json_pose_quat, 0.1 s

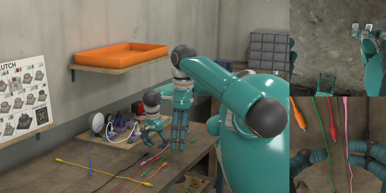R 431 -163 61, -6 -16 -98, 93 -36 1, 27, tips 0 -23 130, 12 21 131, -12 22 131. L 233 371 325, 0 0 -100, 0 -100 0, 126, tips 0 75 145, 12 -74 147, -12 -74 147. Base. Camera 58 1482 752, 24 -93 -26, -97 -25 0
{"right": {"position": [0.431, -0.163, 0.061], "rotation": [0.052, 0.823, 0.562, -0.070], "gripper": 0.027, "thumb": [0.000, -0.023, 0.130], "index": [0.012, 0.021, 0.131], "middle": [-0.012, 0.022, 0.131]}, "left": {"position": [0.233, 0.371, 0.325], "rotation": [0.000, -1.000, 0.001, 0.000], "gripper": 0.126, "thumb": [0.000, 0.075, 0.145], "index": [0.012, -0.074, 0.147], "middle": [-0.012, -0.074, 0.147]}, "base": [0.000, 0.000, 0.000]}

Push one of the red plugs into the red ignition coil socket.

{"right": {"position": [0.429, -0.159, 0.057], "rotation": [0.057, 0.817, 0.568, -0.079], "index": [0.012, 0.022, 0.131], "middle": [-0.012, 0.021, 0.131]}, "left": {"position": [0.233, 0.370, 0.325], "rotation": [0.000, -1.000, 0.000, 0.000]}}
